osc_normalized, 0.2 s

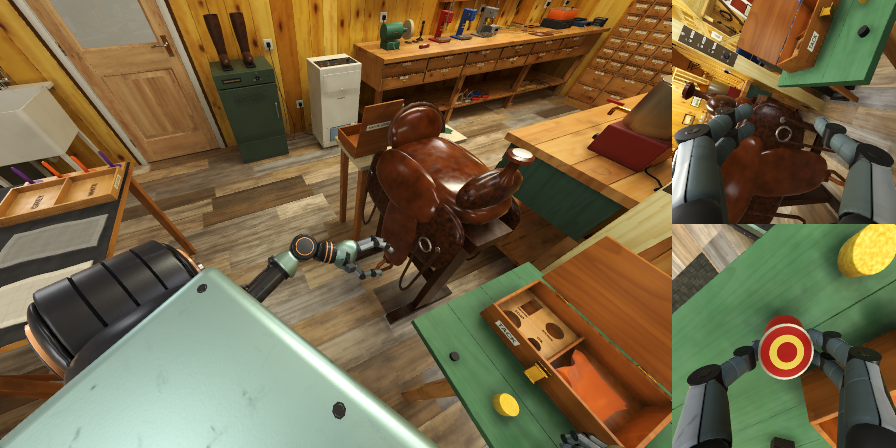R 330 -431 68, 1 1 -100, 88 47 1, 42, tips 0 -29 145, 12 30 147, -12 29 146. L 471 124 187, 56 -78 -29, -52 -6 -85, 67, tips 0 43 145, 12 -42 147, -12 -41 147. Base. Camera 115 42 756, 53 37 -77, 57 -82 0

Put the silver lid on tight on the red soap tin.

[0.000, 0.005, -0.118, 0.000, 0.000, 0.000, 0.57, 0.000, 0.007, -0.003, 0.000, 0.000, 0.000, 0.000, -0.006, -0.003, 0.000, 0.000, 0.000, 0.000, 0.000, 0.000, -0.07, 0.000, 0.000, 0.000, 0.000, 0.000, 0.000, 0.000, 0.000, 0.000, 0.000, 0.000, 0.000]
